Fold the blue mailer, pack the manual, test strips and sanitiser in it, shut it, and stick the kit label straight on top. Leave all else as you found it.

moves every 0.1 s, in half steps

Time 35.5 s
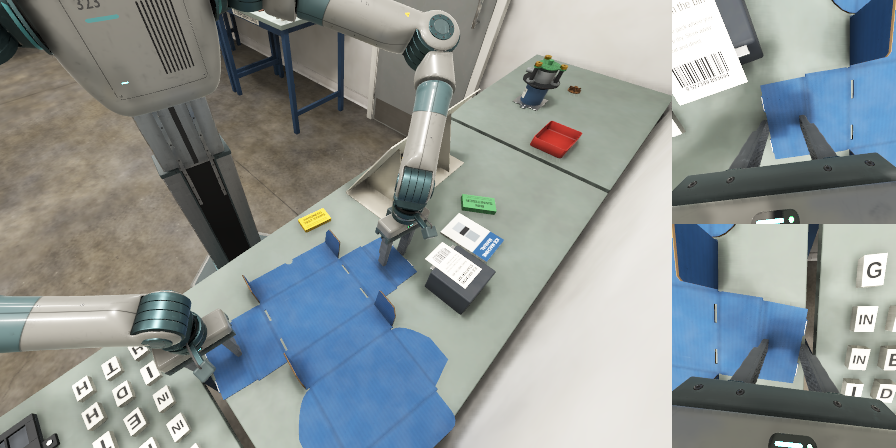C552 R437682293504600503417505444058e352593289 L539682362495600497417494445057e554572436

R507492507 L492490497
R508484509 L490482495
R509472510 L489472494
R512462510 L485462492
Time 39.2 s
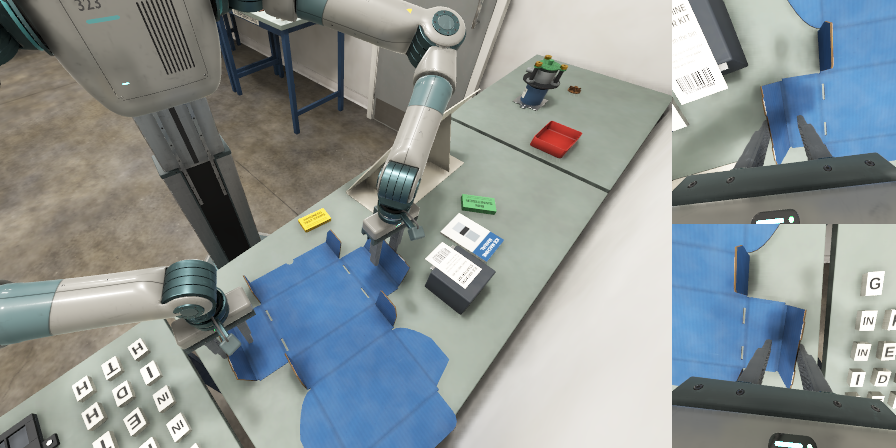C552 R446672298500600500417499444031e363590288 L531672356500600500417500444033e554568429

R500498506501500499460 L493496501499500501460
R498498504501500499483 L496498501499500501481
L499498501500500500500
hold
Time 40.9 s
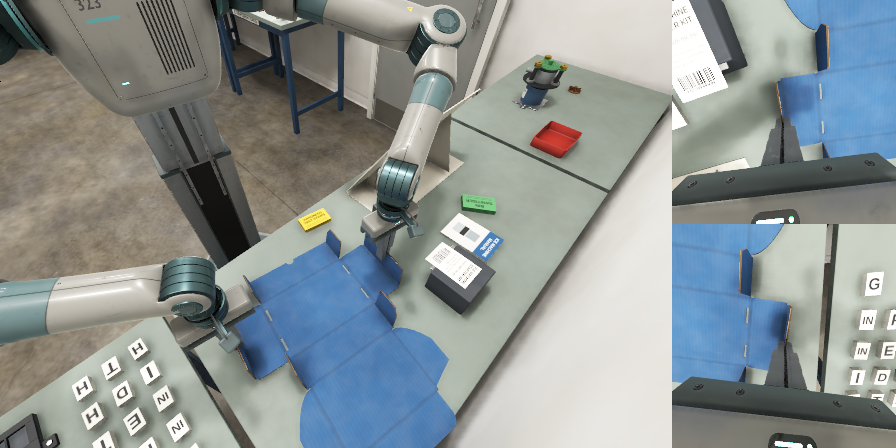C552 R446670299500600500417500444002e363589287 L530671355500600500417500444002e554567429

R520440517 L477438486
R529432523e531482496 L466432480
R541434530 L455434471
R549440536 L445440466
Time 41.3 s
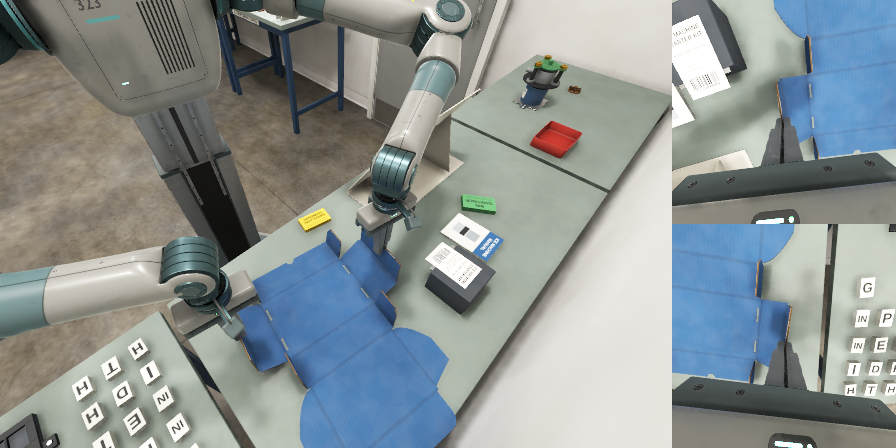C552 R450660302499600500417499444002e367585286 L527660353501600501417501444002e554562427

R558450539 L438450459
R562462544 L434462457
R563476545 L433476456
R559486544 L435486459
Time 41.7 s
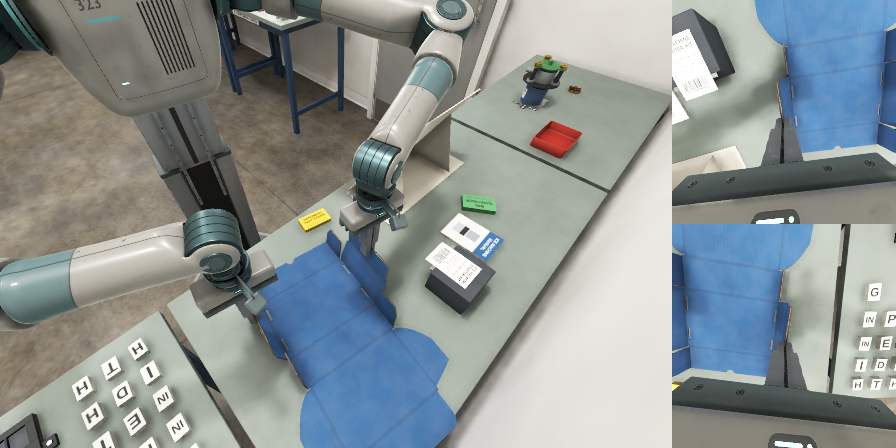C552 R460653308499600500417499444002e377583288 L517653347501600501417501444002e553560419

R542494532 L452494471
R522494518501498499538 L471492483499500501538
R503474506 L492472497
R487450495500504497527 L497448508499500501526
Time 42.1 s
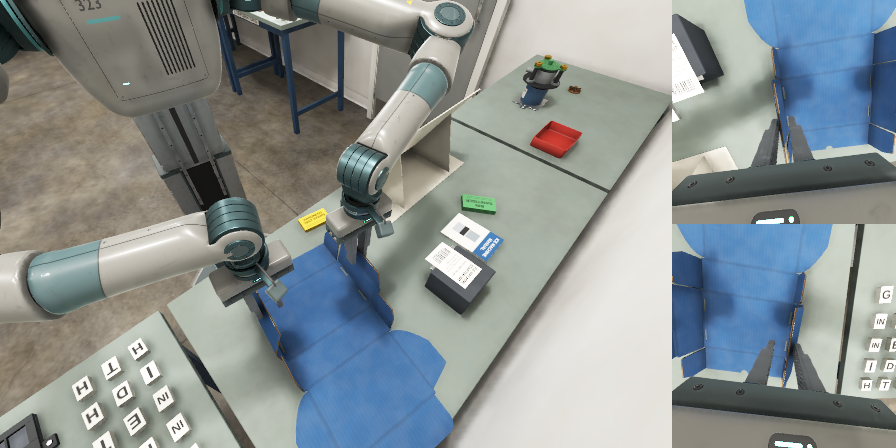C552 R465652311499600500417500444040e383583289 L512652343501600500417501444034e551560414

R467438484500536497500 L468434521e507464505
R452444474500572500506 L425436530499500501486
R459460461500600500500 L375460530
R481480450500612500507 L343488524500500500490
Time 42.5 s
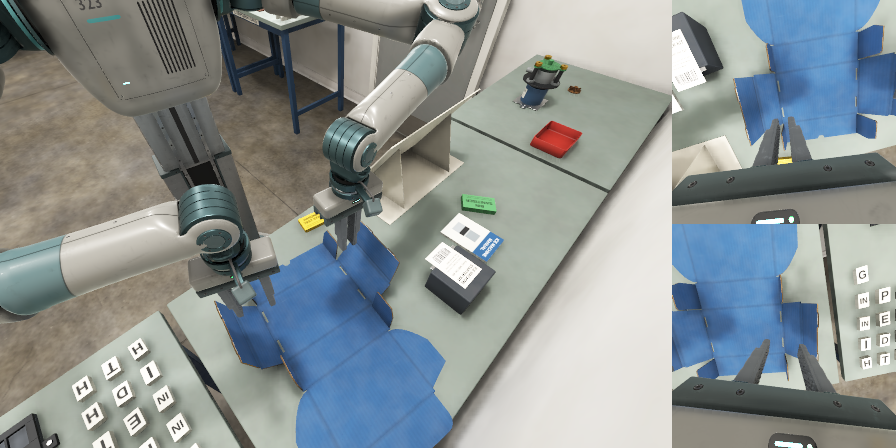C552 R461644309500600500407500463052e377580286 L506643346500600499417500444016e552556414

R515498448500616500500 L328512516493500495500
R543510450500618500506e536526521 L325528510484500488495
R562518455500618500500e557530530 L325540510467502476500
R573520458500616500500 L327548506451502467500
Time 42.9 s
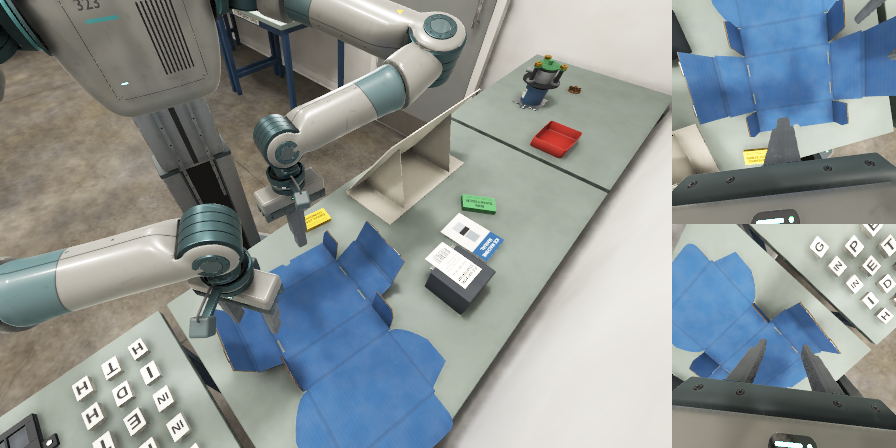C552 R463644300500600500404500526065e380584289 L480645348504600495417501444000e543563398

R576522455499614499500 L328556505440502460500
R577526454499614499500 L333562498433500459500
R577534451497614500500 L350576490431500460500
R572548451497612500500 L370590485435500462500
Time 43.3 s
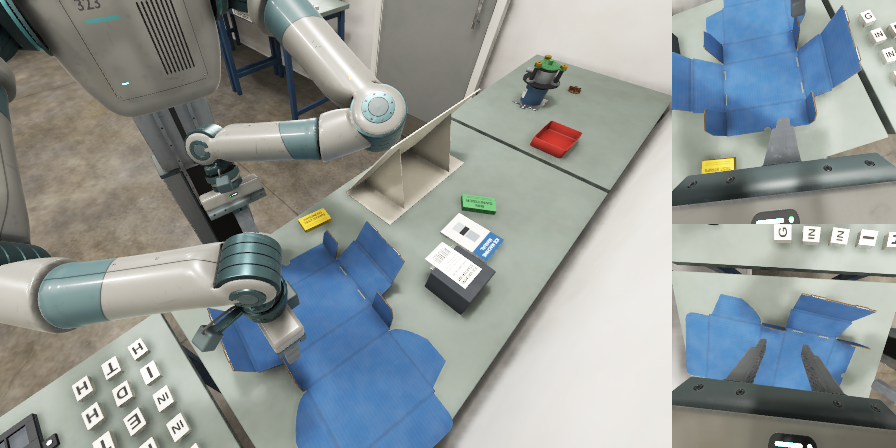C552 R477648292500600501445499583065e392586294 L451657349528588461417502445000e515585375

R551574459497586500500 L410592484449500471500e331600448
R528600469496556498500 L448582485466500480500e381548462
R508606482 L479556489e438508473
R499594490497510497500
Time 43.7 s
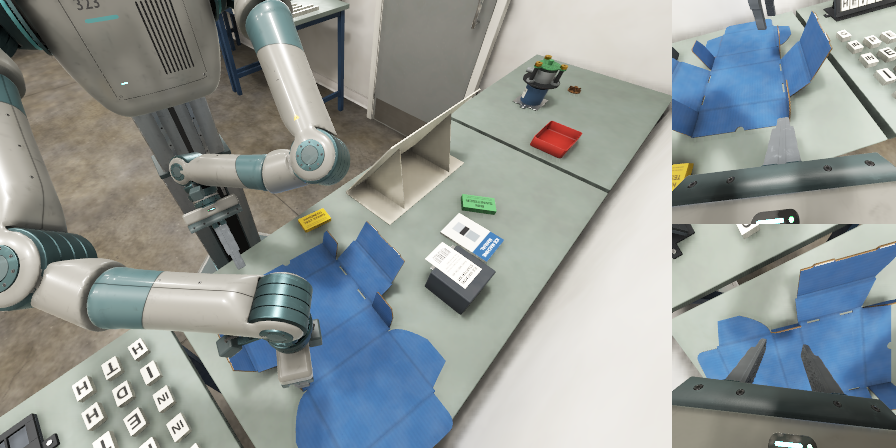C552 R483662286499600500481499598065e400591301 L439671346539571442417501444000e491598367

R497562497 L499512499
R499532501499500499500
hold
hold
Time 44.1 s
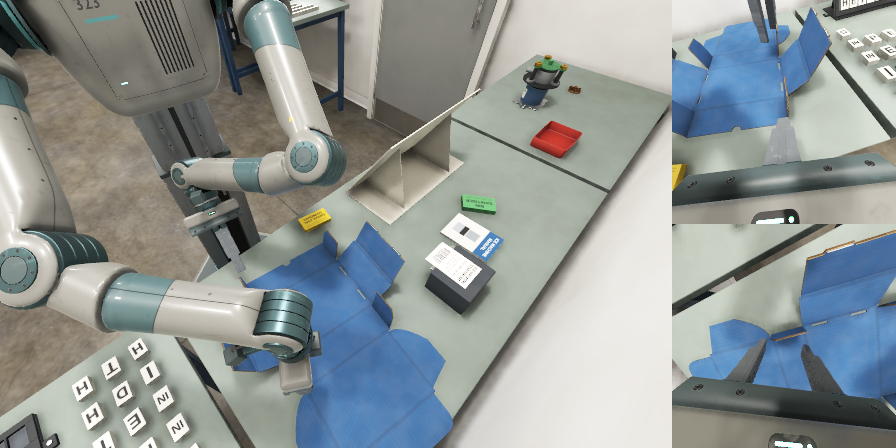C552 R483670286500600500482500598065e400594303 L439672345540571441417500444000e490598366

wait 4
R500498503
hold
hold
R487510506 L498508489e492484485
R476520506 L496516474e483474475
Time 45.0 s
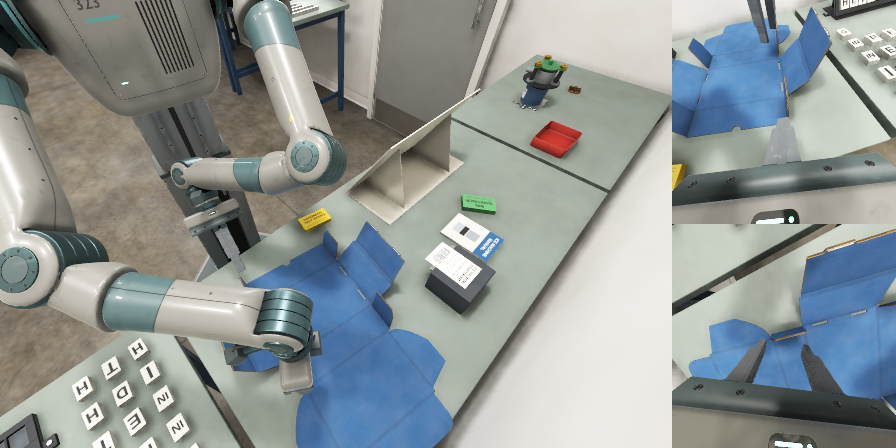C552 R483670286500600500482500598065e400594303 L439673345539571442417500444000e490598366

R474520507 L499514469e486468472
R483512505 L501502472
R491502505 L510488478
L514478479
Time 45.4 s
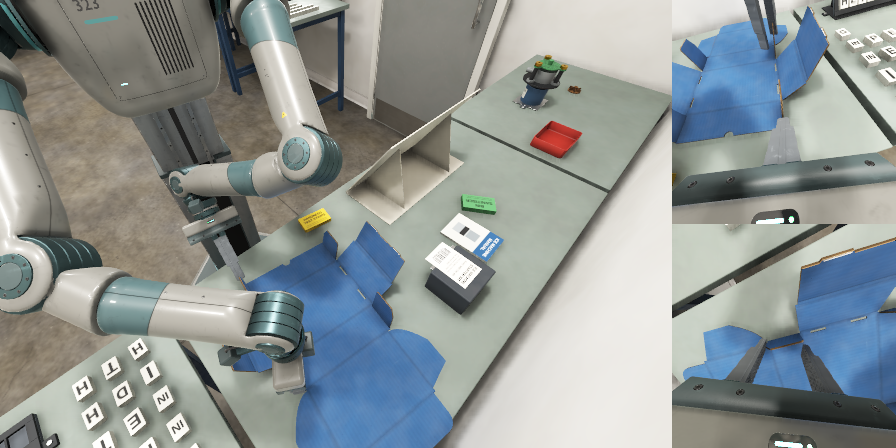C552 R480673286500600500482501598066e396596302 L439674341540571442417501444000e488593362

R495494510 L521470475
R492492512 L524468467
R488486519 L532466458
R485480525 L535468449
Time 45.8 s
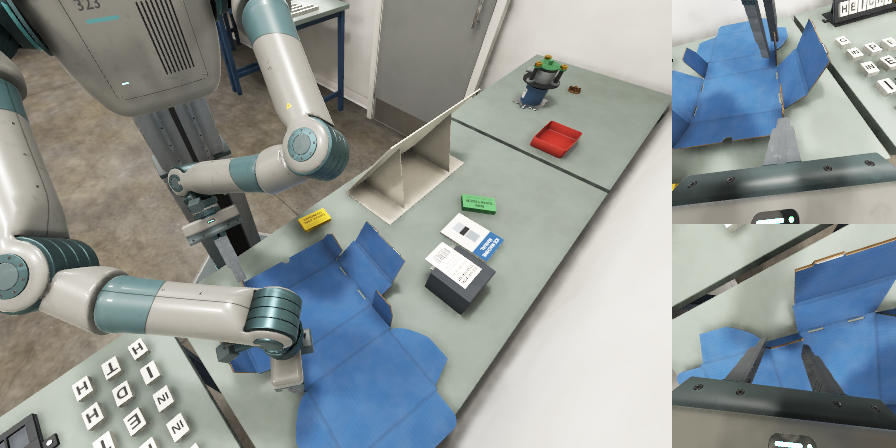C552 R479672287501600498482502598067e395596301 L442669336539571442417500444000e491588361

R479474533 L539472448
R474470540503498503500 L539476448
R464470546503484503500e471508492 L541480450
R455472552504470504500 L542488448
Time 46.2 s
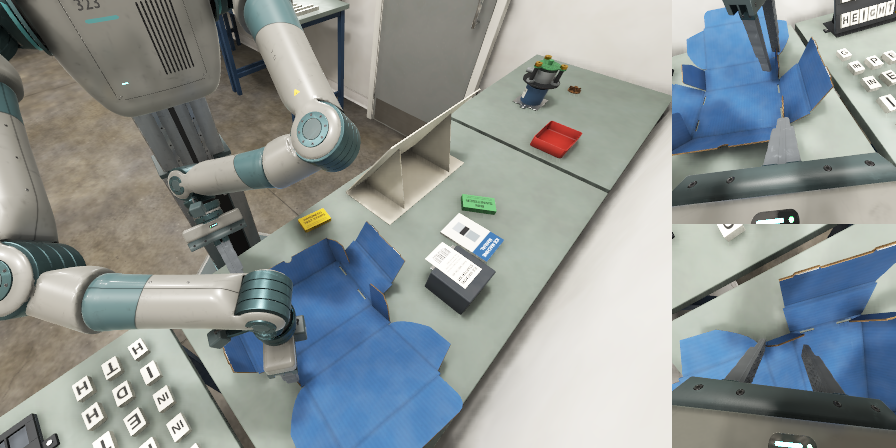C552 R476667291501600498480503598067e391596299 L447664329539571442417500445000e496580360

R451480553507458505500 L541498450
R447488554508452506500 L539506454
R447496554511450506500 L530514467
R447504554511452506500 L519516482
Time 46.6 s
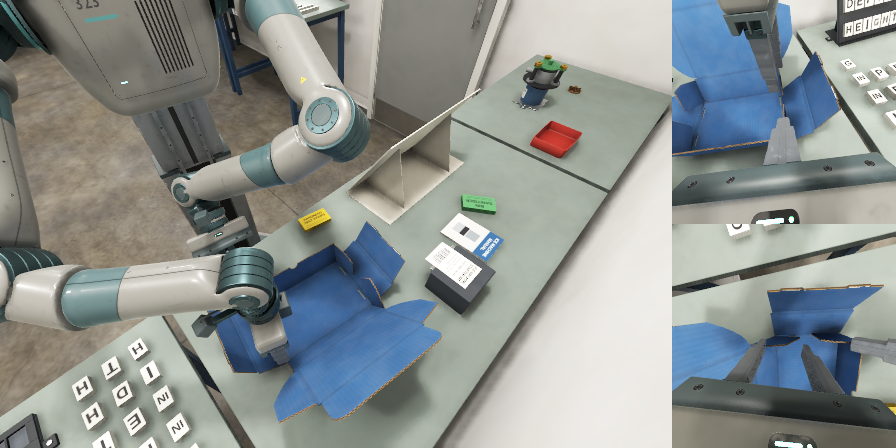C552 R470663297501600499460501592066e384597297 L452663322539571441417500444000e500575360

R452514554512464508500 L509516495500500500500
R459520553
R470524541503492503500
R482524527494498497492
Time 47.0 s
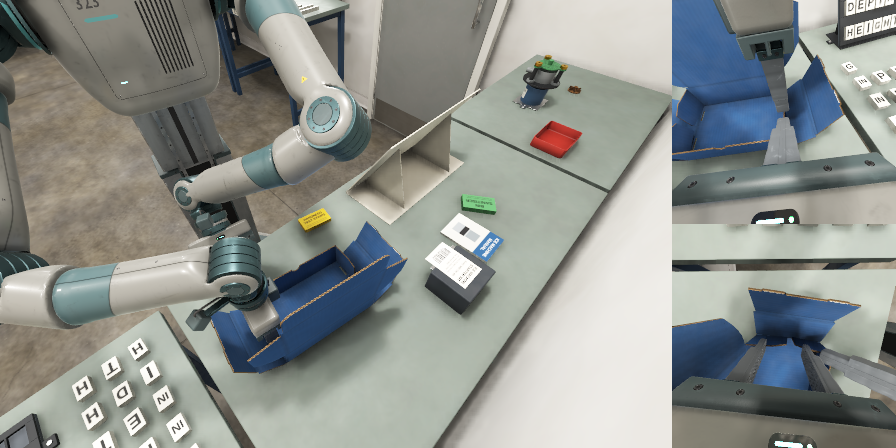C552 R463664305498600503444497583066e379598296 L453663320540570440417500444000e500575360

R489522515492500494500
R494520511 L501512504
R494518511499500499500 L500500506
L500490508
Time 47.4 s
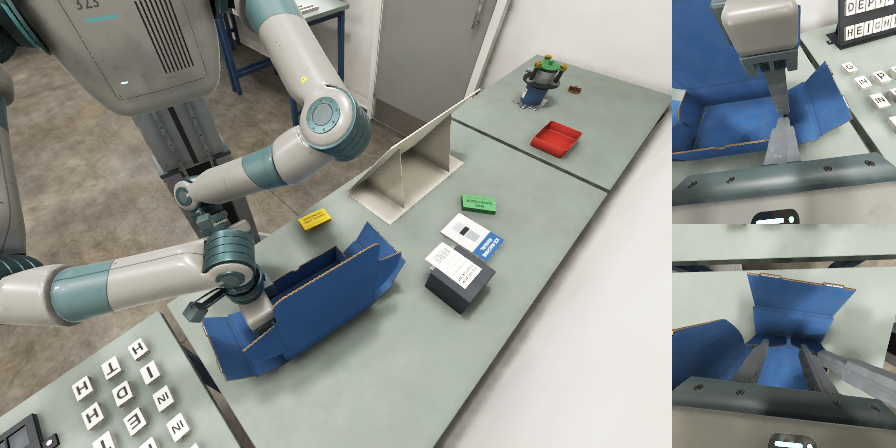C552 R462666306502600498444502583056e377599296 L453663320540569440417500444000e500575360

L500486506
hold
hold
hold
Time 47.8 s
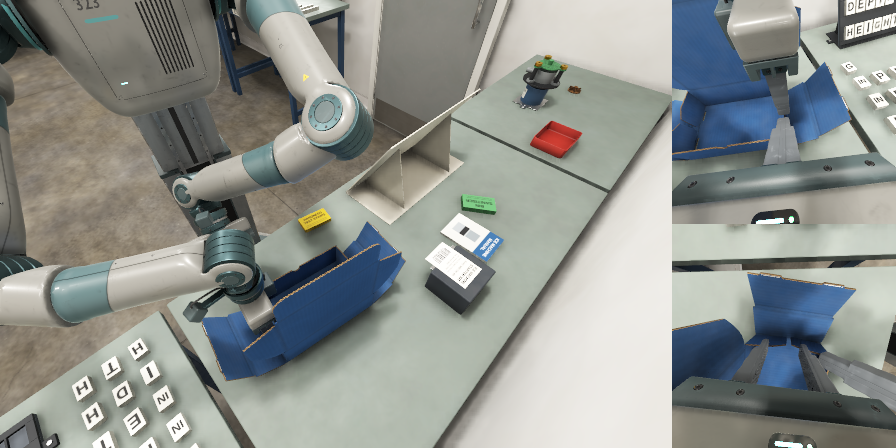C552 R462666307502600498444502583056e377600296 L453662321539571441417500444000e501574360

hold
R494518508
hold
hold
L503500503
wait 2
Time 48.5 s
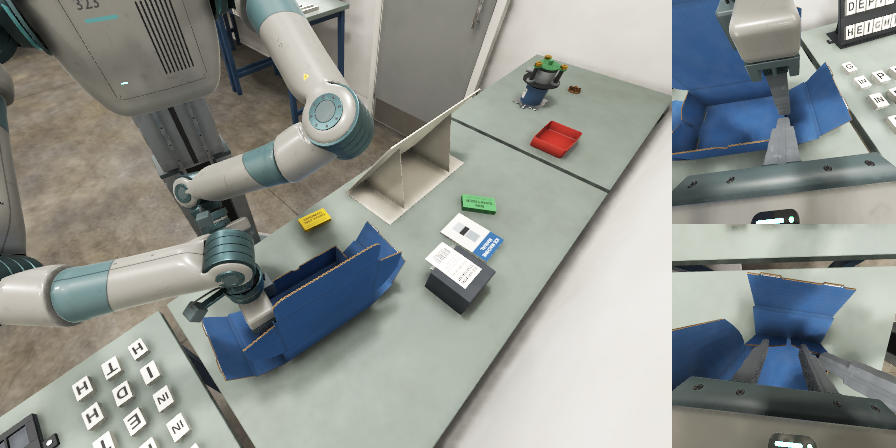C552 R462666307502600498444502583056e377600296 L454662321539571441417500444000e501574360

hold
hold
L506482530503498503500
L516470559505494509500
L551462589517480525500
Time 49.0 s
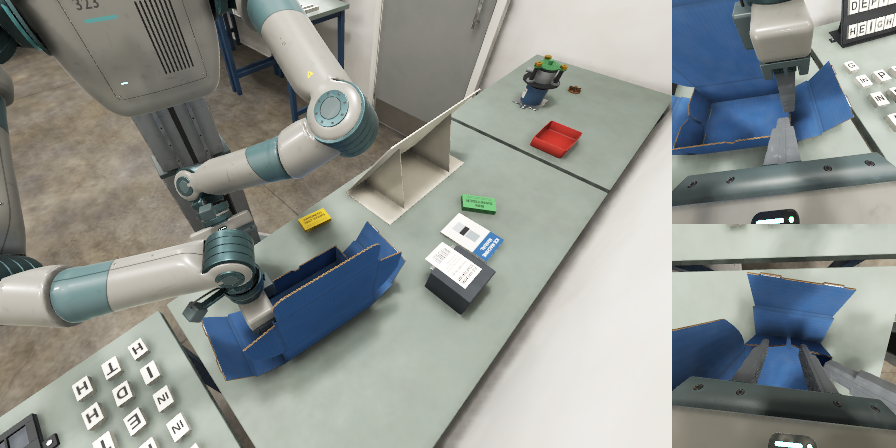C552 R462666307502600498444502583056e377600296 L455659326539573443418499443000e503573361

L587466602528466542500
L618468606536456557500
L628468605538450563538
L633462595527436559500
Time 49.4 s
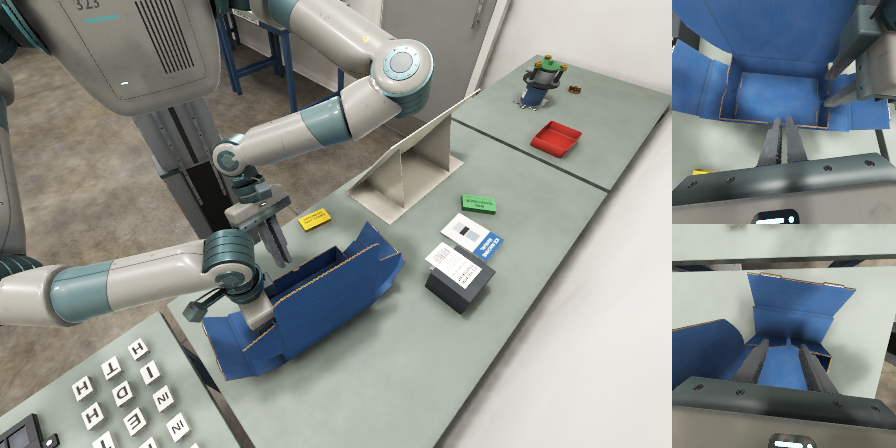C552 R462666307502600498444502583056e377600296 L473654342525591466435490425024e529565379

L636454584515418552540
L639450576504404543538
L643450570501396537540
L647456566501396534522
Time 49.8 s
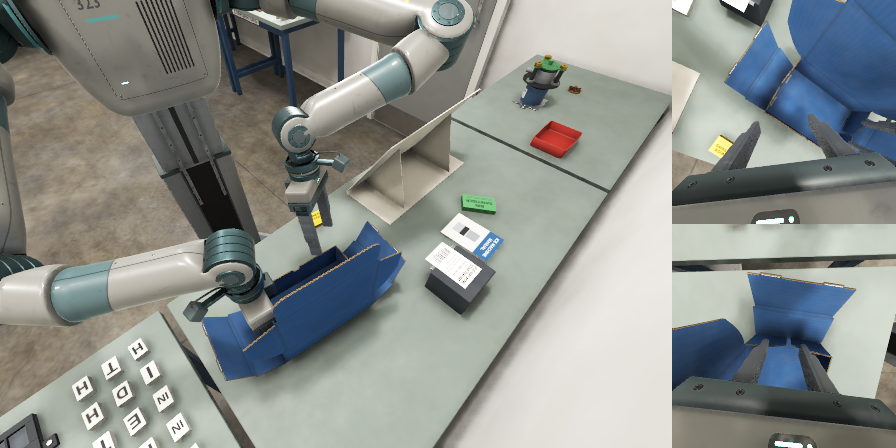C552 R462666307502600498444502583056e377599296 L492648353516596479477483404089e550558410

L652462559501394534500e555464680
L658472551501394534500e539466667
L661482543500394533500
L660502536500396533500
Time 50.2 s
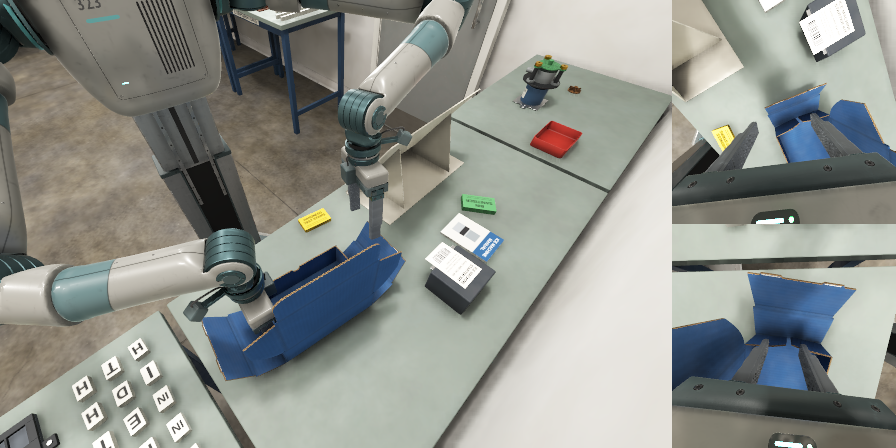C552 R462666307501600498444502583056e377600296 L517643362507599487537485408097e557553438

L653524528501398531500
L621564517502412528500
L586598503500430521500
L547610492499458511500e494546484
